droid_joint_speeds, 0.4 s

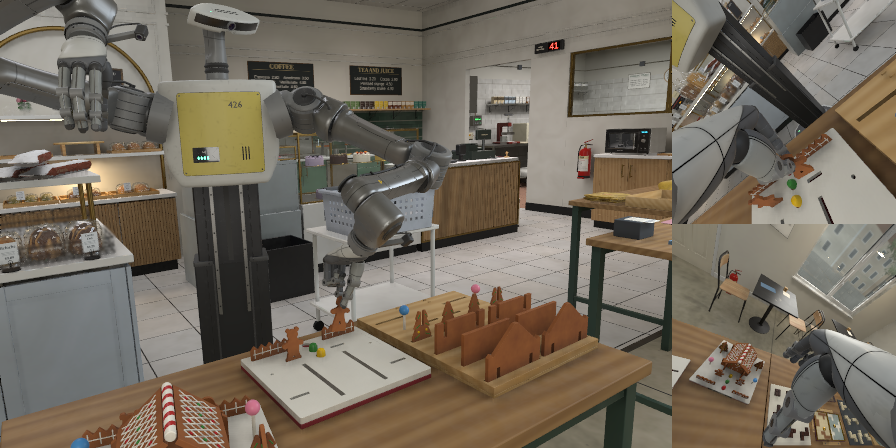R joints 87 70 -56 106 -103 86 -124, 603 -201 1322, 0 0 -100, 100 0 0, 104, tips 9 -10 133, 25 112 135, 7 113 135, -11 113 131. L joints 44 54 -56 103 107 -90 -111, 478 226 926, 0 -18 -98, 93 35 -6, 0, tips 17 -41 135, 18 -58 136, 7 -48 70, -11 -46 62. Torso joints 861. Base. Camera 1492 -14 1298, -96 22 -19, 23 97 -4

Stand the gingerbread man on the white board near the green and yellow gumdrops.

[0.00, 0.00, 0.00, 0.00, 0.00, 0.00, 0.00, 0.00, 0.000, 0.000, 0.000, 0.000, 0.000, 0.000, 0.000, 0.000, 0.000, 0.000, 0.000, 0.000, -0.03, -0.06, -0.03, -0.08, -0.06, 0.02, -0.04, 1.00, 0.000, 0.000, 0.000, 0.000, 0.000, 0.000, 0.000, 0.000, 0.000, 0.000, 0.000, 0.000, 0.000, 0.000, 0.000, 0.000]
